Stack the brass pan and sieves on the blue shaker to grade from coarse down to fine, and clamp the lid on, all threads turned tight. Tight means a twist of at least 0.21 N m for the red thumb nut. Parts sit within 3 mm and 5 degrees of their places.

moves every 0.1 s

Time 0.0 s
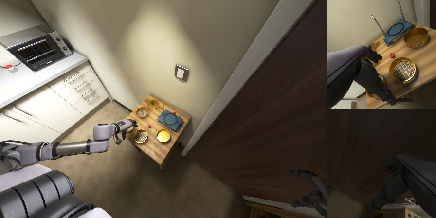C556 R625628245500600500557500582096t515488623i526605624m505606625r484606622l460602603e606543151 L443675321500600500443500418096t515512623i526395624m505394625r484394622l460398603e359599266 E535557

hold
R500498500 L500498500e500498500
R500492500e500492500 L500492500e500492500
R500485500e500485500 L500485500e500485500
R500478500e500479499 L500477500e499467512
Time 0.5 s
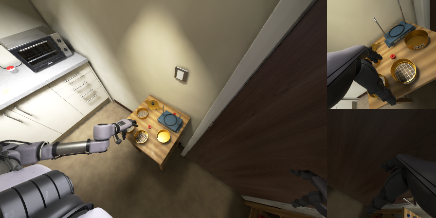C557 R626626244500600500557500582096t515488623i526605624m505606625r484606622l460602603e607542150 L444673319500600500443500418096t515512623i526395624m505394625r484394622l460398603e360599264 E535557

R500473500e499476498 L500472500e500456519
R500471501e499474498 L499471500e500460515
R500473500e499475499 L499473500e500471505
R500475499e500476500 L499475499e500476501
R500477500e500477500 L499476500e500477500
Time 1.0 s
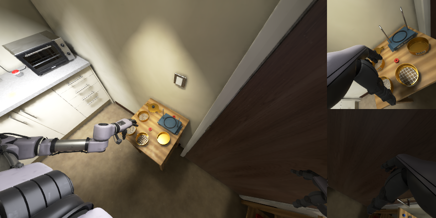C557 R624622244500600500557500582096t515488623i526605624m505606625r484606622l460602603e604539149 L443669320500600500443500418096t515512623i526395624m505394625r484394622l460398603e359591271 E535557

R500476500e500476500 L499475500e500476501
R500477500e500476500 L498475500e500477500
R500477500e500477500 L498476500e500478499
R500481500e501478502 L499480500e500490488
R500489500e501484502 L499488500e500505480
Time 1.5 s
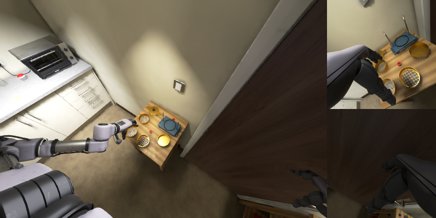C556 R625624246500600500556500583096t515488623i526605624m505606625r484606622l460602603e606541151 L443671320500600500444500417096t515512623i526395624m505394625r484394622l460398603e359593268 E535557

Re501493502 Le501508485
L500500500e500504496
Le500500501
Le500499501
R500499500 Le500499500
hold
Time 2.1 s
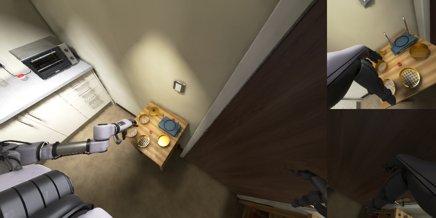C557 R626630240500600500557500582096t515488623i526605624m505606625r484606622l460602603e607544145 L444676315500600500443500418096t515512623i526395624m505394625r484394622l460398603e360601259 E535557

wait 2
Rr500495501
Rr502472499l503485506
Rr505440477l510455501
Rr504441451l513437477
Rr502465451l509453453
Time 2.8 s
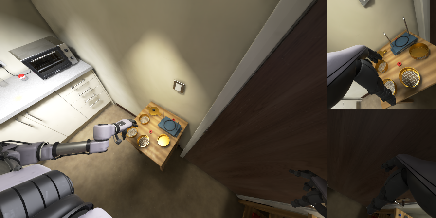C557 R626630240500600500557500582096t515488623i526605624m505606625r489549601l470557604e607544145 L444676315500600500443500418096t515512623i526395624m505394625r484394622l460398603e360601259 E535557

Rr500491467l504479459
Rr500499487l500498479
Rr500500494l500499494
Rl500501496
R502500499
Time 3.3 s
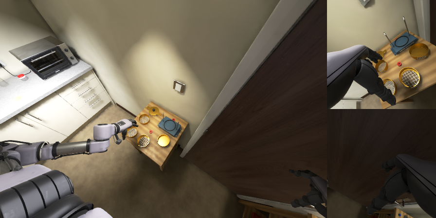C557 R626630240500600500557500582096t515488623i526605624m505606625r489540566l473536562e607544145 L444676315500600500443500418096t515512623i526395624m505394625r484394622l460398603e360601259 E535557

R504500497501501499500
R507500495501503498500
R510501493502504497500
R513501491503506496500
R515503488503507496500
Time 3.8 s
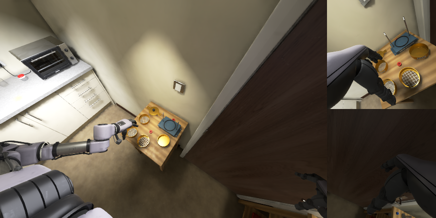C557 R630630237504600503561495579096t515488623i526605624m505606625r489540566l473538560e607552139 L444676315500600500443500418096t515512623i526395624m505394625r484394622l460398603e360601259 E535557

R517504486503508495500
R518505484503509495500
R518507482503511495500
R517510481503513495500
R515512480503514495500
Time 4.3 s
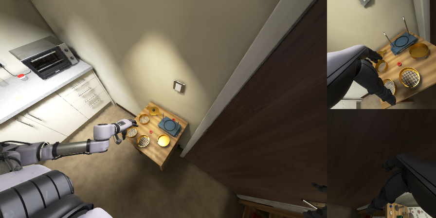C557 R640633229513599507573486566096t515488623i526605624m505606625r489540566l473538560e604573128 L444676315500600500443500418096t515512623i526395624m505394625r484394622l460398603e360601259 E535557

R513514478503515496500
R510516478503516498500e479564490
R505519479502516499500e477559496 Le500498501
R502521479501517499500e474559501 Le500496503
R496524481501517501500e471562507 L499500500
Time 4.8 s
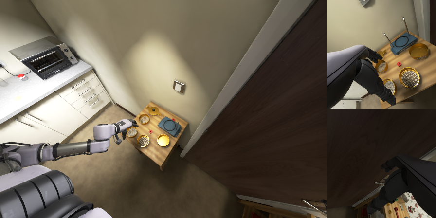C557 R644642218518598507588481542096t515488623i526605624m505606625r489540566l473538560e593605124 L444676315500600500443500418096t515512623i526395624m505394625r484394622l460398603e360602259 E535557

R492523484500517502500
R489523486500516504500
R485524489500515505500
R483522491499514505500
R481521495499513506500
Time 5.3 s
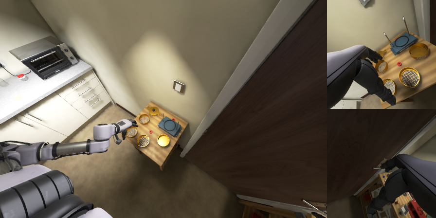C557 R638654211513599503598487516096t515488623i526605624m505606625r489540566l473538560e577631132 L444676314500600500443500418096t515512623i526395624m505394625r484394622l460398603e360601259 E535557

R480519497499512507500
R481516498499510506500
R482513500499508506500
R484511501499506505500
R488508501499504504500
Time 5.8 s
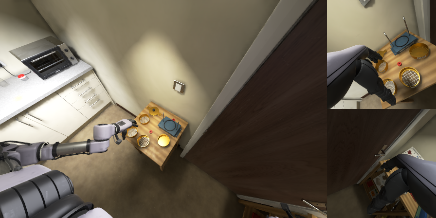C557 R628662211502600500600498500096t515488623i526605624m505606625r489540566l473538560e565645143 L444676315500600500443500418096t515512623i526395624m505394625r484394622l460398603e360601259 E535557

R491505500500503502500
R496502500500502501500
R499501500
hold
hold
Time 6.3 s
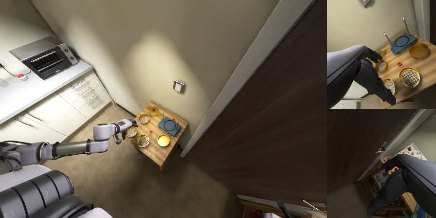C557 R626663211500600500600500496096t515488623i526605624m505606625r489540566l473538560e562647146 L444676315500600500443500418096t515512623i526395624m505394625r484394622l460398603e360601259 E535557

hold
Rt500503501i500497501m500497500 L500504492500499500500
Rt500506501i499494501m500493500 L499509483500497500500
Rt500509501i499491501m500490500 L499516469500495500500
Rt500511501i499490500m500489500 L497519462500494500500
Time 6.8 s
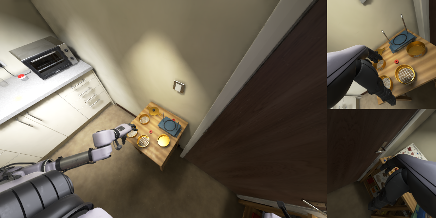C557 R626663211500600500600500497087t515495624i525597626m505598625r489540566l473538560e562647146 L443680306500600500447500415096t515512623i526395624m505394625r484394622l460398603e363615242 E535557

Rt500511500i499490500m500489500 L497523453500492500500
Rt500511500i499490500m500489500 L496525450500492500500
Rt500511500i499489500m500489500 L497526448499491500500
Rt500511500i499489500m500489500 L497525452499492500500
Rt500506500i499494500m500494500 L497522458500493500500
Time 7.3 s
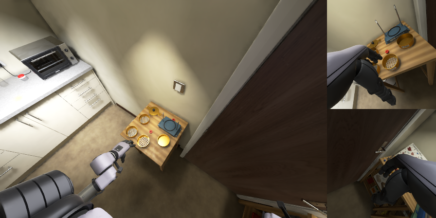C557 R626663211500600500600500497054t515512625i524581626m505581625r489540566l473538560e562647146 L442693281500600500460500408096t515512623i526395624m505394625r484394622l460398603e386629196 E535557

Rt500510499i500497499m500495499r500500499l500500499 L498519464500494500500
Rt500499500i500499500m500499500r500499500 L498512475500496500500
Rt500501500i500497500m500497500r500500501 L499509483500497500500
Rt500501500i500499500m500499500r500500501 L499505491
Rt501518497i499492499m500493498r500501498l500500499
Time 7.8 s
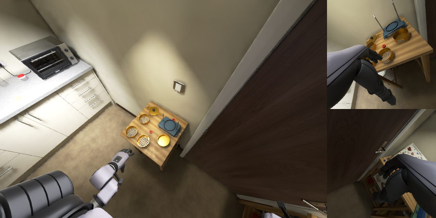C557 R626663211500600500600500497047t515516624i523578625m505578625r489540566l473538559e562647146 L441698271500600501465500406096t515512623i526395624m505394625r484394622l460398603e400625179 E535557

Rt500501500i500499500m500499500r500500499l500500501
Rt500502500i500498500m500498500 L500500500
Rt499492501i500502500m500502501r500500501l500500501
Ri500501500r500500501 B502506499
B504517498
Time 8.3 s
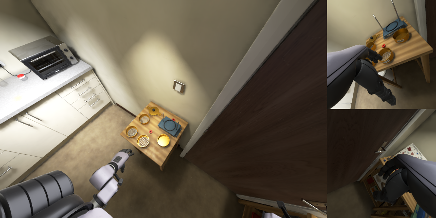C557 R625663211500600500600500496043t515518624i523576625m505576625r489540566l473538560e562647146 L441698271500600500465500406096t515512623i526395624m505394625r484394622l460398603e399625179 E535557

B508531496
B511543494
B513552493
B515560492
B517563491
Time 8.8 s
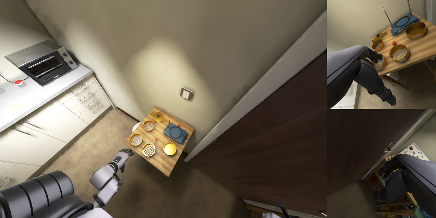C556 R628664217500600500600500497044t515517624i523576625m505576625r489540566l473538560e567648151 L444699278500600500465500406096t515512623i526395624m505394625r484394622l460398603e405626183 E535557

B518566490
B517564491
B515560492
B514554493
L501500499 B512546494
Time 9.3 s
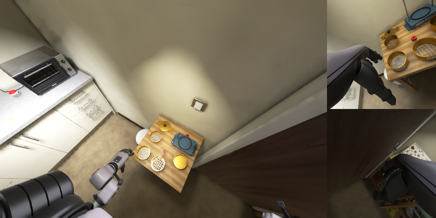C557 R622666216500600500600500496044t515517624i523576625m505576625r489540566l473538560e561649150 L438701277500600500465500406096t515512623i526395624m505394625r484394622l460398603e398628182 E535557

B509535495
B506523496
B503510498
hold
B500500500
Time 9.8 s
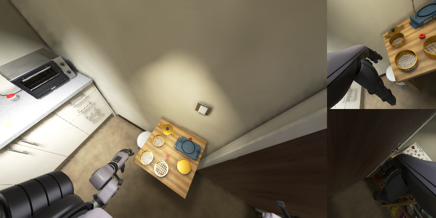C556 R628659219500600500600500496044t515517624i523576625m505576625r489540566l473538560e565643155 L444694280500600500465500406096t515512623i526395624m505394625r484394622l460398603e402621188 E535557

B500502500
B501504500
B501505500
B501505499
B501506499
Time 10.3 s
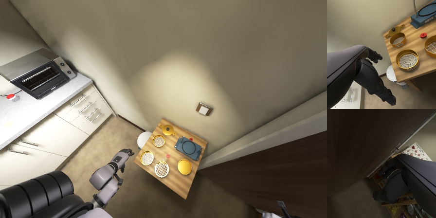C556 R628659219500600500600500496044t515517624i523576625m505576625r489540566l473538560e565643155 L444694280500600500465500406096t515512623i526395624m505394625r484394622l460398603e402621188 E535557

B502507499
B502508499
B502508499
B502509499
B503509499
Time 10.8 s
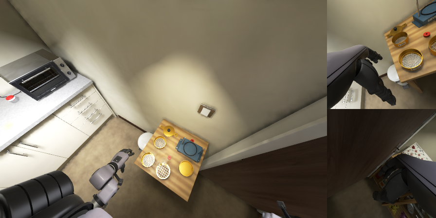C557 R626662215500600500600500497044t515517624i523576625m505576625r489540566l473538560e563646150 L442697275500600500465500406096t515512623i526395624m505394625r484394622l460398603e400624182 E535557

B503510499
B503510498
B502510498
B502511498
B503511499
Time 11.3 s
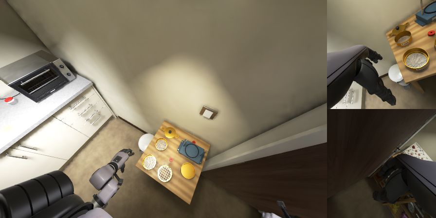C557 R626661215500600500600500496044t515517624i523576625m505576625r489540566l473538560e563644150 L441696276500600500465500406096t515512623i526395624m505394625r484394622l460398603e400623183 E535557

B503511499
B503511499
B503511498
B503511498
B502510498
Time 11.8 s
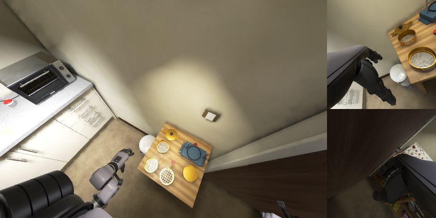C557 R624661216500600500600500496044t515517624i523576625m505576625r489540566l473538560e560645151 L439696277500600500465500406096t515512623i526395624m505394625r484394622l460398603e398624184 E535557

B502510499
B502510499
B503510499
B503509499
B502508499
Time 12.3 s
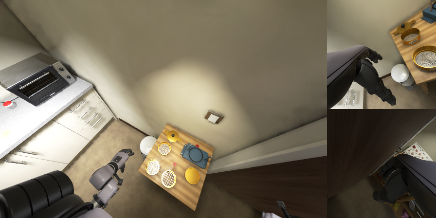C557 R621663214500600500600500495044t515517624i523576625m505576625r489540566l473538560e557646150 L438697278500600500463500407096t515512623i526395624m505394625r484394622l460398603e395625186 E535557

B502507499
B501507499
B501506499
B501505499
B501504499
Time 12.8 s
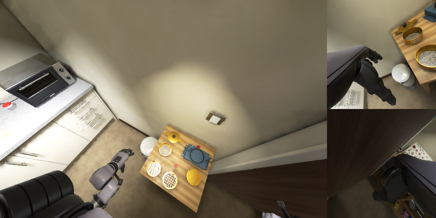C557 R626662217500600500600500496044t515517624i523576625m505576625r489540566l473538560e562646152 L441697277500600500465500406096t515512623i526395624m505394625r484394622l460398603e400624185 E535557

B501503500
B501502500
hold
hold
hold
hold
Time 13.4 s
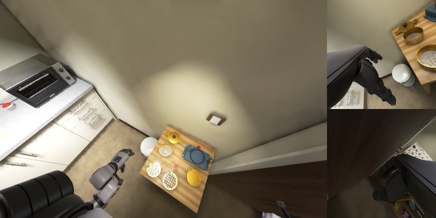C557 R626662217500600500600500497044t515517624i523576625m505576625r489540566l473538560e562646152 L441697277500600500465500406096t515512623i526395624m505394625r484394622l460398603e400624185 E535557

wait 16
B496504500
B487512500
B476521500
B466531500
B458538501
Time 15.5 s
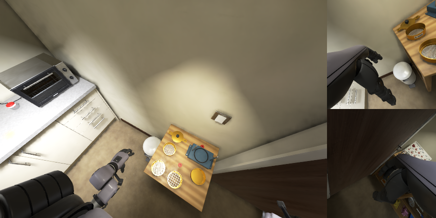C556 R627665215500600500600500497044t515517624i523576625m505576625r489540566l473538560e563649150 L443700276500600500465500406096t515512623i526395624m505394625r484394622l460398603e401628183 E535557

B454542501
B453542501
B454541500
B459536500
B467530500
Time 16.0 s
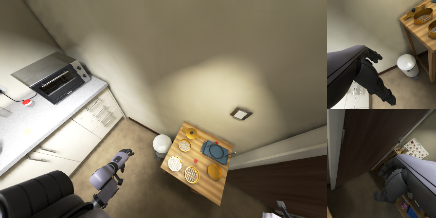C557 R623662217500600500600500498044t515517624i523576625m505576625r489540566l473538560e561646152 L438697276500600500466500406096t515512623i526395624m505394625r484394622l460398603e398624183 E535557

B476522501
B487512500
B497505500
B506506499
B513513497
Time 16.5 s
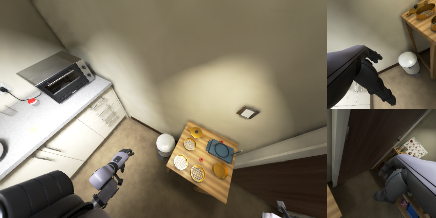C557 R627660214501600500600499496044t515517624i523576625m505576625r489540566l473538560e562644150 L442696275500600500465500407096t515512623i526395624m505394625r484394622l460398603e400623183 E535557

B520522496
B526530494
B531537493
B536542492
B541547492
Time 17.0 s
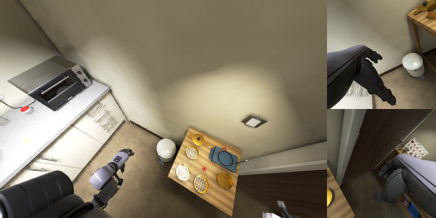C557 R630661222500600500600500497044t515517624i523576625m505576625r489540566l473538560e567644157 L446696282500600500465500406096t515512623i526395624m505394625r484394622l460398603e404623190 E535557

B543550491
B546553490
B548554489
B548555489
B548555489
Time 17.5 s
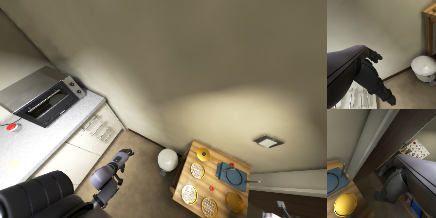C557 R624662220500600500600500497044t515517624i523576625m505576625r489540566l473538560e560646155 L439697281500600500465500406096t515512623i526395624m505394625r484394622l460398603e398624188 E535557

B545551491
B543549491
B539544492
B535540492
B529533494
